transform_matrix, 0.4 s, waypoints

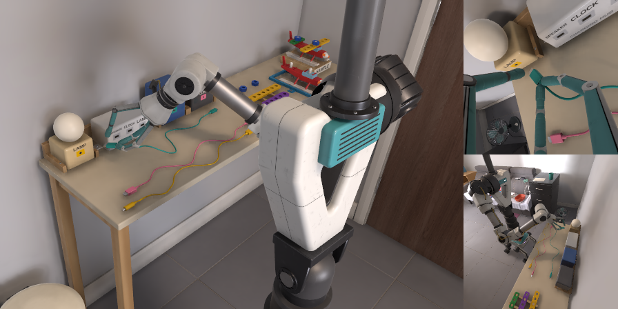R 633 37 81, 51 39 -77, -61 -47 -64, 21, tips 0 -35 199, 7 4 199, -6 3 199. Base. Camera -318 578 831, 56 -59 -58, -68 -73 8
matrix: 0.611 -0.606 0.509 0.633 -0.791 -0.470 0.392 0.037 0.002 -0.642 -0.767 0.081; gripper: 0.021; thumb: 0.000 -0.035 0.199; index: 0.007 0.004 0.199; middle: -0.006 0.003 0.199
base: 0.000 0.000 0.000

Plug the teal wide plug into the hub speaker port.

matrix: 0.260 -0.686 0.680 0.625 -0.966 -0.189 0.179 -0.003 0.006 -0.703 -0.711 0.070; gripper: 0.005; thumb: 0.000 -0.036 0.199; index: -0.003 0.002 0.196; middle: 0.003 0.002 0.196
